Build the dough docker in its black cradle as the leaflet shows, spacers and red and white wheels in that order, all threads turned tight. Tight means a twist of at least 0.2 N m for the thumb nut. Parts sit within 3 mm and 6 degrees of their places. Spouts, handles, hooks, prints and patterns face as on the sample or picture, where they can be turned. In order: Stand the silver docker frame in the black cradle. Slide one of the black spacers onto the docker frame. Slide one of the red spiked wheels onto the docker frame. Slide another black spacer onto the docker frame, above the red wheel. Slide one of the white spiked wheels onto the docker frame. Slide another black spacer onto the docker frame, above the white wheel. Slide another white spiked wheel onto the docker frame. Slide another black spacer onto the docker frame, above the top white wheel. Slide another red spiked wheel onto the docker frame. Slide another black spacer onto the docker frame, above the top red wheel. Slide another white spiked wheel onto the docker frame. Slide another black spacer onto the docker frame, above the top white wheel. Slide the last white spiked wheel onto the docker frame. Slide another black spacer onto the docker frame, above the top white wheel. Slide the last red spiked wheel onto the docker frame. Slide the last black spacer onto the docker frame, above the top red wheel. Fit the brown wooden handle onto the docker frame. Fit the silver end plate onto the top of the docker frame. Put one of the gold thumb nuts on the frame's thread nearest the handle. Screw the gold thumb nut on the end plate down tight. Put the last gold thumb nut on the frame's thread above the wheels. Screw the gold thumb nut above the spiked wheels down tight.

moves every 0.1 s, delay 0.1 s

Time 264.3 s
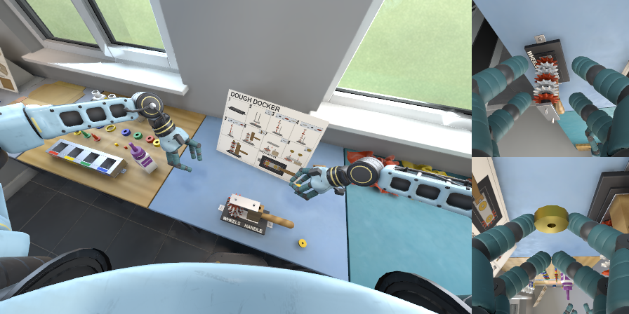C556 R548639312445582514476500403022t518482631i519520631m481509628r481492628e625558255 L461623327536591478554500584035t518525632i519474631m481474631r481526631e391551285

R428472465500460501500t500505498i500492497m500503501r500497501
R429472464500460501500t500504498i500494498m500504501r500496501
R431472465499461501500t500503499e466496557
R441476469499466500500t500506498i500488496m500498499r500502499
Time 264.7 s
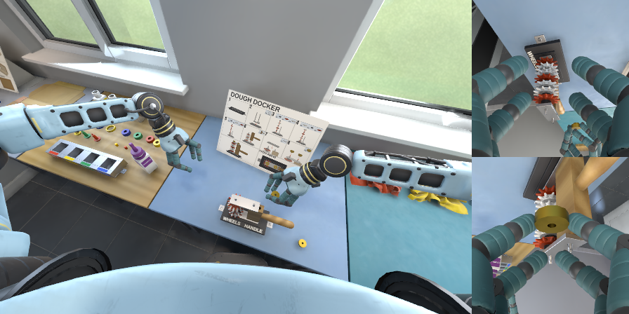C556 R524629300444582487524500403022t518482631i519521631m481513629r481488629e617557272 L461623327536591478554500584035t518525632i519474631m481474631r481526631e391551285

R454481476500474500500t500509497i500485495m500493498r500507498
R473488485500484501500i500485495
R488494491t500508498i500487496m500497499r500503499
Rt500507498i500489496m500501500r500499500
